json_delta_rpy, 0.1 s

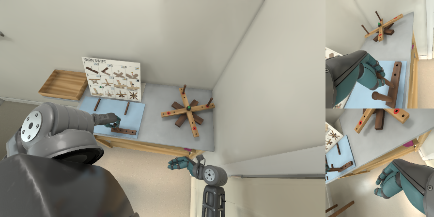R 252 79 172, -87 36 -33, 46 37 -80, 10, tips 15 34 125, 21 59 125, 4 59 125, -12 60 122. L 70 447 127, 0 0 -100, -100 -5 0, 5, tips 15 -37 124, 25 -55 125, 6 -59 125, -10 -40 62. Base. Head 61 62. Camera 192 56 878, 23 41 -88, 87 -49 0

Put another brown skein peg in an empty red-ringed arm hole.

{"left": {"position": {"x": -0.2, "y": 0.0, "z": 3.5}, "rotation": {"roll": 0.0, "pitch": 0.0, "yaw": -0.2}, "grip": 0.00, "ring": {"ring_x": 0.0, "ring_y": 0.0, "ring_z": -1.4}}}
